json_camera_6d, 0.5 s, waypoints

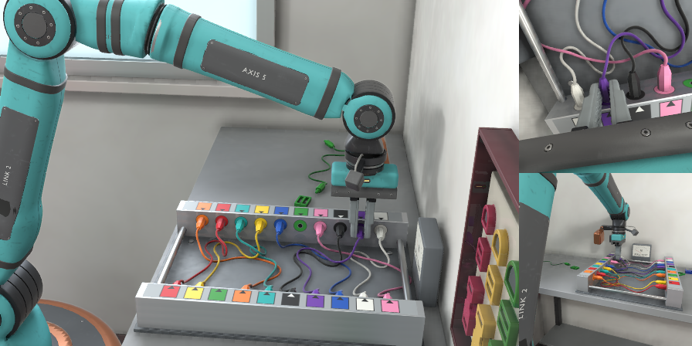R 180 101 1238, 0 91 41, -99 -4 10, 12. Camera 651, 0 -91 -41
{"arm": {"position": [0.180, 0.101, 1.238], "rotation": [-0.111, 0.404, -0.908, -0.994, -0.045, 0.101], "gripper": 0.012}}

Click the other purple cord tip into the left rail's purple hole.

{"arm": {"position": [0.180, 0.099, 1.237], "rotation": [-0.109, 0.409, -0.906, -0.994, -0.045, 0.099], "gripper": 0.024}}
